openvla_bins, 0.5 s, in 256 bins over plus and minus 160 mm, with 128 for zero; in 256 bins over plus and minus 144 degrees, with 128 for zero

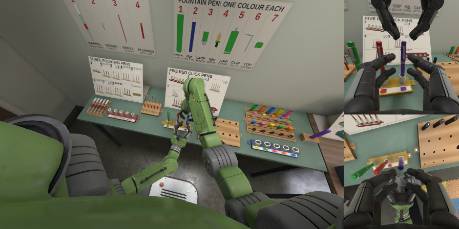R 96 11 777, 0 52 86, 92 33 -20, 23, tips 18 -20 147, 18 19 147, -18 17 146, -18 -17 147. L 79 69 821, 36 -79 50, 93 31 -19, 26, tips 19 20 146, 18 -21 147, -18 -21 147, -18 21 147. Base. Camera 839, 0 -52 -86

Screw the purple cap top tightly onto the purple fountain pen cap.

166 135 84 128 128 128 47 128 128 128 128 128 128 128 128 128 128 128 128 82 144 126 128 128 128 52 128 128 128 128 128 128 128 128 128 128 128 128 128 128 128
